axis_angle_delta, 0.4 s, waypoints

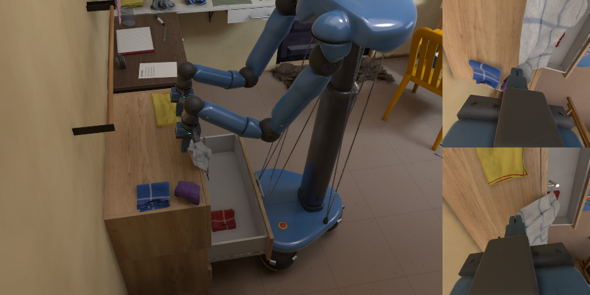R 577 -83 939, 21 0 -98, -98 0 -21, 2. L 577 136 931, 21 0 -98, -98 0 -21, 1. Base. Camera 643 1333 2124, -13 -70 -71, -98 17 1

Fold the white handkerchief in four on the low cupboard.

right position: 2.9 0.0 -1.9; rotation: -0.01 1.00 -0.01 2.5; gripper: 0.5
left position: 2.8 0.0 -1.9; rotation: 0.00 1.00 -0.01 2.6; gripper: 0.2
base: 0.0 0.0 0.0
